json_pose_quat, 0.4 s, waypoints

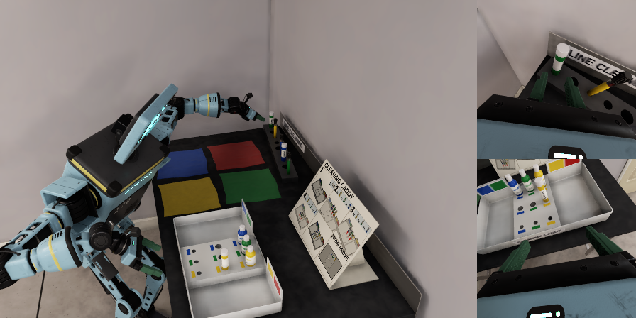R 468 -272 153, 61 48 -64, 62 -78 0, 110. L 268 918 107, 42 70 -57, 85 -52 -1, 35. Base. Camera 1243 -1085 1216, -42 74 -53, 88 48 -2
{"right": {"position": [0.468, -0.272, 0.153], "rotation": [0.139, -0.853, -0.299, -0.404], "gripper": 0.110}, "left": {"position": [0.268, 0.918, 0.107], "rotation": [0.230, -0.774, -0.432, -0.402], "gripper": 0.035}, "base": [0.000, 0.000, 0.000]}

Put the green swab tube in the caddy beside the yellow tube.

{"left": {"position": [0.280, 0.937, 0.091], "rotation": [0.231, -0.773, -0.432, -0.402]}}
